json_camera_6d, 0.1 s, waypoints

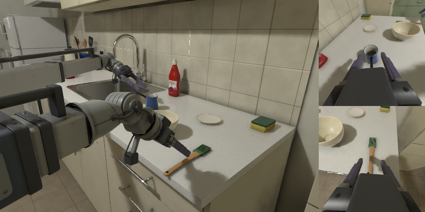R 50 118 580, 51 48 71, 70 25 -67, 56. L -92 -96 1043, 76 62 -19, -46 30 -83, 56. Camera 381, 0 -94 -34
{"right": {"position": [0.050, 0.118, 0.580], "rotation": [0.498, -0.840, 0.215, 0.704, 0.247, -0.666], "gripper": 0.056}, "left": {"position": [-0.092, -0.096, 1.043], "rotation": [0.462, -0.721, -0.516, -0.462, 0.301, -0.834], "gripper": 0.056}}

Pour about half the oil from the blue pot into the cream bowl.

{"right": {"position": [0.050, 0.118, 0.580], "rotation": [0.504, -0.834, 0.223, 0.704, 0.247, -0.667], "gripper": 0.056}, "left": {"position": [-0.088, -0.074, 1.052], "rotation": [0.542, -0.645, -0.540, -0.470, 0.300, -0.830], "gripper": 0.056}}
